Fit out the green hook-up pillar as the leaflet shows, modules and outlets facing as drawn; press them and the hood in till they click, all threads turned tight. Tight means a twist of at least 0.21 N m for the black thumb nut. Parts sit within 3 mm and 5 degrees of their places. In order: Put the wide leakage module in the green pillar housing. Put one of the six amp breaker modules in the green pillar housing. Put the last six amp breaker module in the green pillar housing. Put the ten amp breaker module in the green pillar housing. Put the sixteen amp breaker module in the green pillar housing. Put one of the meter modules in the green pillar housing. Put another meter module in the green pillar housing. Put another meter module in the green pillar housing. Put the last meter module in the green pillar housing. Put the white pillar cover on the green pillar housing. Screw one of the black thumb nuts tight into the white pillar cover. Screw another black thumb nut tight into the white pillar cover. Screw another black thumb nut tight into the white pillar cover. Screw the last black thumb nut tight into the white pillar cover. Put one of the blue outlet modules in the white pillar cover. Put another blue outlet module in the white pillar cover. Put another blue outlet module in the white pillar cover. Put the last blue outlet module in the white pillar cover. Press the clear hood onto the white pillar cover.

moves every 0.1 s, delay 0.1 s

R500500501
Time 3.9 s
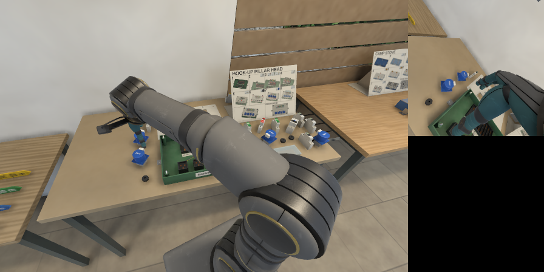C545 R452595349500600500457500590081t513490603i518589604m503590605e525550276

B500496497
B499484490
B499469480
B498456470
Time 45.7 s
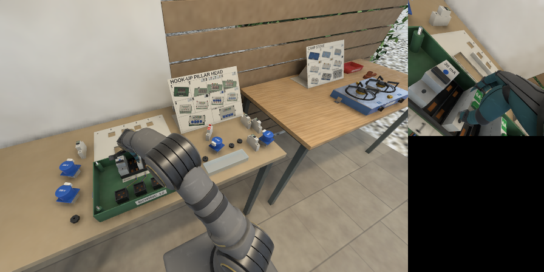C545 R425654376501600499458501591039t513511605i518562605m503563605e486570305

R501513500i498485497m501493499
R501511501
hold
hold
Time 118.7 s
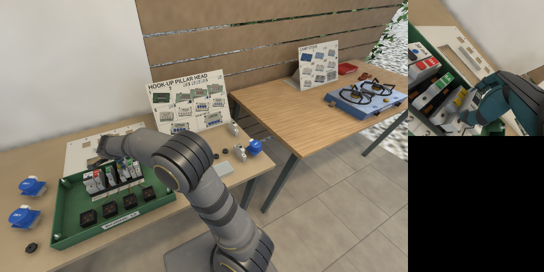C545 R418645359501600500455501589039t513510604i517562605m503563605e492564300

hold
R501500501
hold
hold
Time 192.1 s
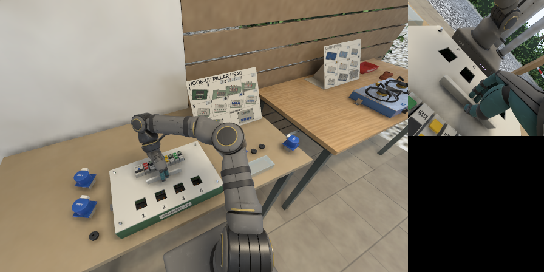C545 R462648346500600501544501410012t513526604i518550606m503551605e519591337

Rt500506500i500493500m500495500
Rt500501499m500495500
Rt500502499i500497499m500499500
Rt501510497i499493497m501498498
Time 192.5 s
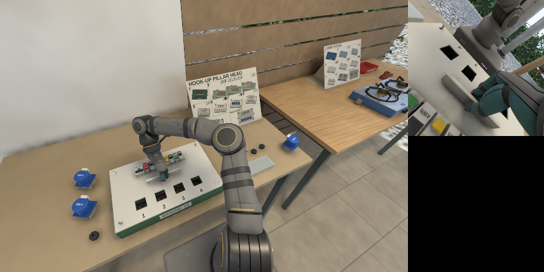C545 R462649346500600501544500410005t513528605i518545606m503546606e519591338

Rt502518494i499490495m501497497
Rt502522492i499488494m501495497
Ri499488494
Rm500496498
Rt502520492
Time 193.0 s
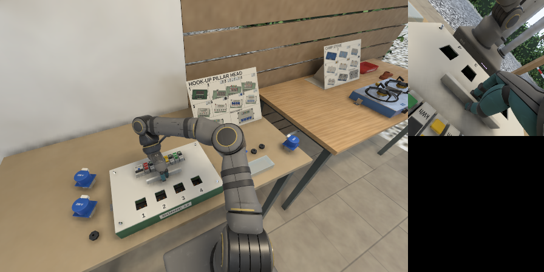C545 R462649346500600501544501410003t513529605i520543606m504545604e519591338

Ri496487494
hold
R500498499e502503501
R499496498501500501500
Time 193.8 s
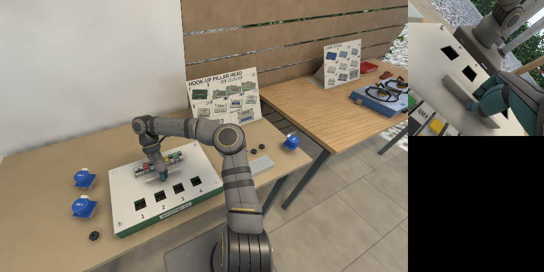C545 R462649346499600501544502410003t512530604i514545606m504545605e520592338

hold
R500500500
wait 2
R501498500501500500500
R502496500i502485494
hold
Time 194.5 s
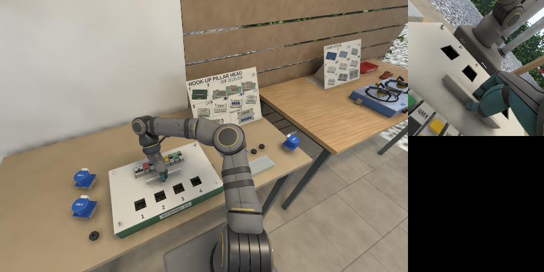C545 R462649345499600502544502410003t512529604i514544606m504545605e520592338

R501497501
R501499501
R500501500
R501502500i499486494
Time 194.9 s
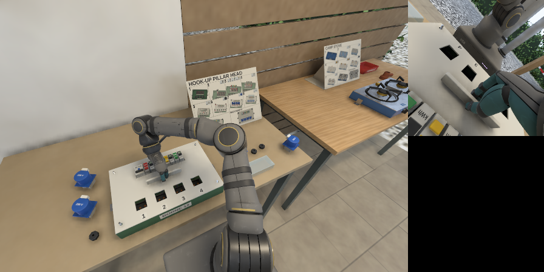C545 R462649346499600502544502410003t513529604i518544606m504545605e520591338

hold
hold
Ri497488494
hold
hold
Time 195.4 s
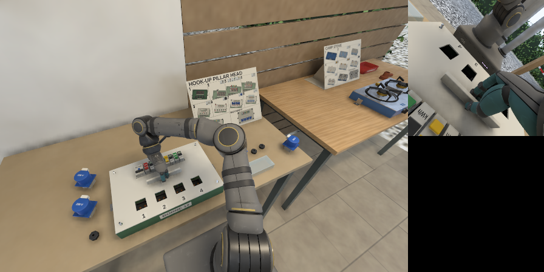C545 R462649346499600502544502410003t513529604i519544606m504545604e520592338

R500499501501500500500
R499498502
R498498502
hold
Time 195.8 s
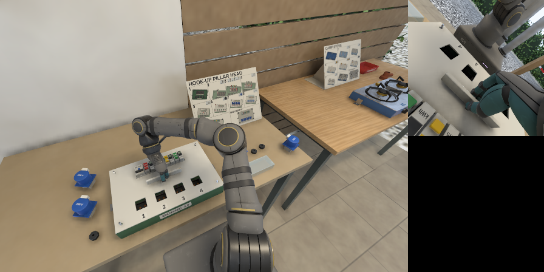C545 R462649346499600503544503410003t513530604i519545606m504545605e520591338

hold
R500498499t502518493i498486494
R501499498
hold
hold
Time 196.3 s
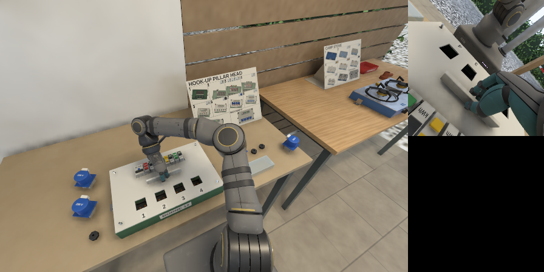C545 R462649346499600503543503410003t515529604i522544606m504545605e520591338

R501500499
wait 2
R501498499501500500500
R500496499
hold
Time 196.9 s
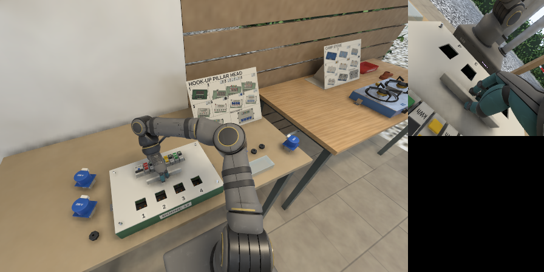C545 R462649345499600504543503410003t515529605i523543605m504545604e520591338

hold
R500499500
R500501500
hold
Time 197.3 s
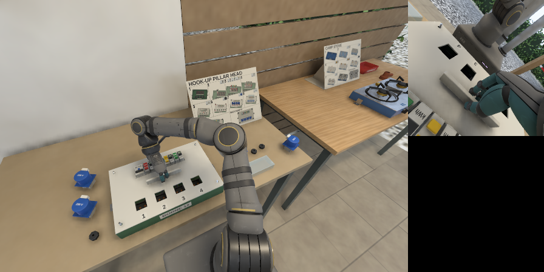C545 R462649345499600504543504410003t515529605i523544605m504545604e520591337

Rt501520492i494486494m500497499
R501500500
hold
hold
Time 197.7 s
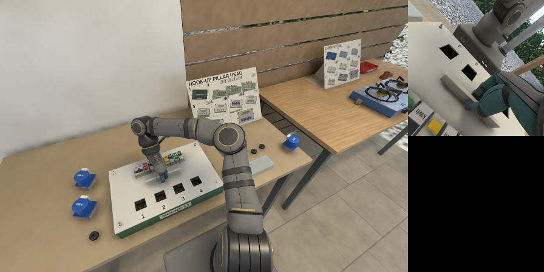C545 R462649345499600504543504410003t513529604i515544606m504545605e520591337

hold
Rt502515495i502489495
R499499500t501505499i501496499m500499500
R499498500t500499500i500501500m500501500
R500497500t500499500i499501500m500502500
R500495500t500498500i499502500m500502500
R500492500t500498500i499502500m500502500
R500484500t500495499i499507499m500506500
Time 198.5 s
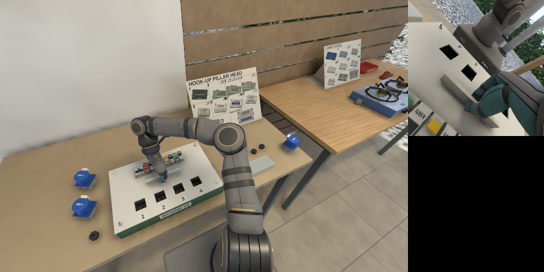C545 R462649345499600504543504410007t513527605i514546606m503547605e520591337

R501477500t500493500i501511500m500509500
R501480500t500496500i501509499
R501487500t500499500i503506500
Ri502502500
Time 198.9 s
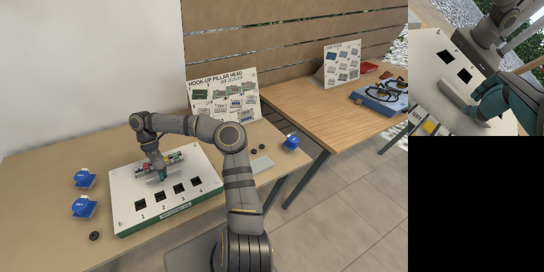C545 R462643345499600504543504410021t513521604i514555605m503555605e520588336

Ri503500500
Ri502500500
hold
R500501501t500503500i500498500m500497500
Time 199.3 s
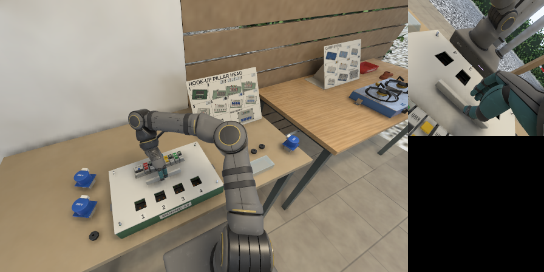C545 R462642345499600504543504410022t513522604i518557605m503557605e520588336

R501509502498500500500t500505500i500495500m500495500
R501517503496500500500m500495500
R501522502t500504500i500495500m500495500
R501520501t500504500i500495500m500495500
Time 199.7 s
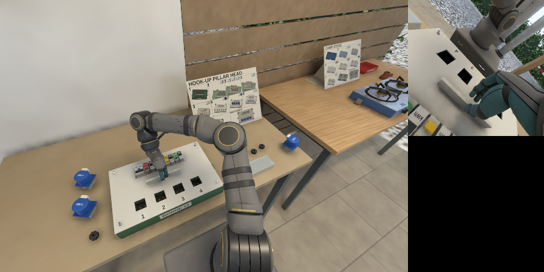C545 R462645346499600502543502410013t513526604i518552605m503552605e520589337

R501514500i500495500m500495500
Rt500504500i500495500m500495500
R500503500t500499500i500495500m500495500
Ri500495500m500499500
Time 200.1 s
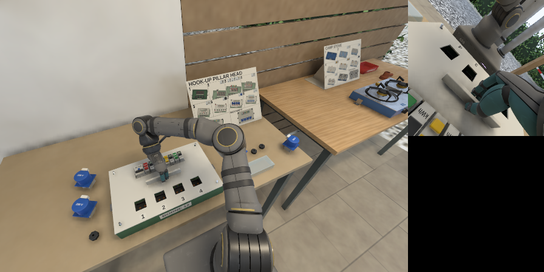C545 R462649346499600500543501410006t513529605i518547606m503547606e520592338

Rt500505499i500497499m500498499
Rt501513496i499494497m500497498
Rt502520493i499490495m500494497
Rt502520492i499489495
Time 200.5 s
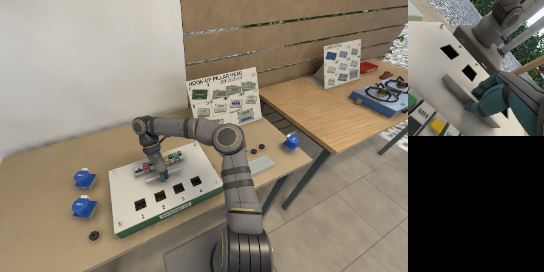C545 R462650346499600501543501410003t513530604i517545605m503546605e520592338

Rm501493497
Ri499489495
hold
hold
hold
R501499501
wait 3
R502499501
hold
R502499501
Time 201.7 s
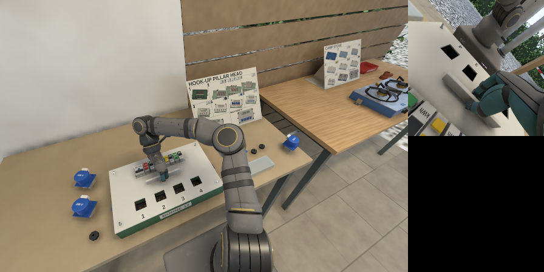C545 R462650346499600500543501410003t513530604i517545605m504546606e520592338

R502499501
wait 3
R500499500
hold
R499499500
hold
hold
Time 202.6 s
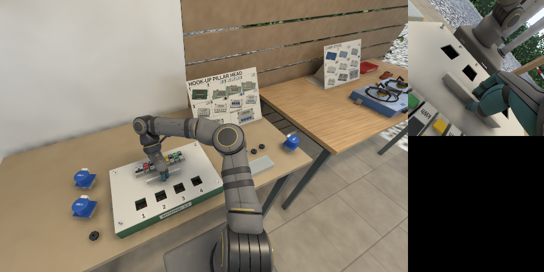C545 R462650346499600500543501410003t513530604i517545605m504546606e520592338

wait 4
Rt501509497i500494498m500496498
R500499499t499500500i500499500m500499500
Rt500499500i500501500m500501500
Rt500499500i500502500m500502500
Rt500499500i500502500m500503500
Rt500498500i500503500m500503500
Rt500492500i500509500m500509500
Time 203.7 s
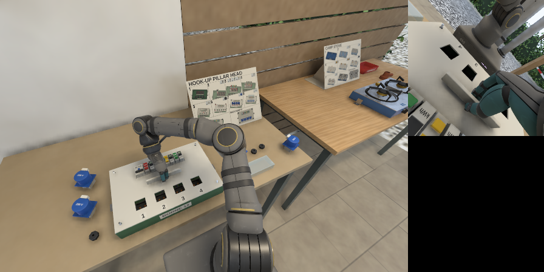C545 R462649346499600501543501410008t513527605i517547605m504548606e520592338

hold
Rt500496500i501506500
Ri501503500
Rt500501500
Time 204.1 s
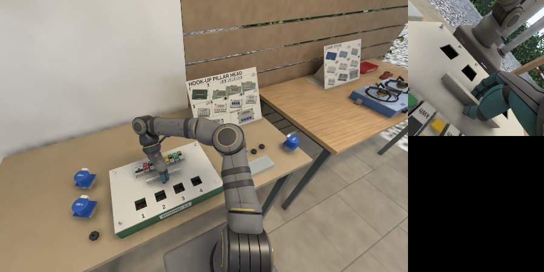C545 R462649346499600501543501410022t513521605i517556605m504556606e520592338

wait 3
R501497501
R501494501
R500487500
R500478500
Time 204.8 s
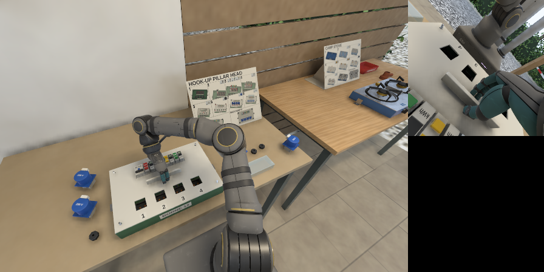C545 R462649346499600501543501410022t513522605i518557605m504557606e520591338

R500477500
R501483500
hold
hold
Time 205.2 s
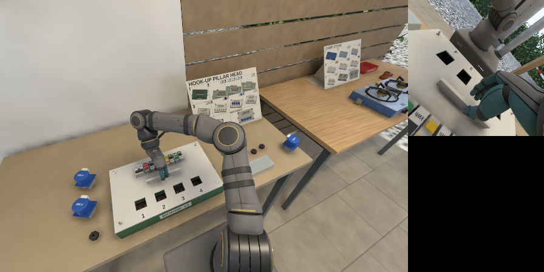C545 R462643346499600501543501410022t513522605i518557605m504557606e520589337

hold
R500499500
hold
R500493500t500495500i500505500m500505500
R500482500t500490500i500511500m500511500e497490495
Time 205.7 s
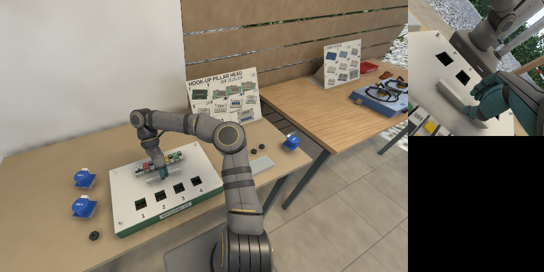C545 R462642346499600501543501410023t513522605i518557605m504557606e520589336

R501477500t500489500i500511500m500511500e496487494
R501482500e497489494
Re498494497
hold
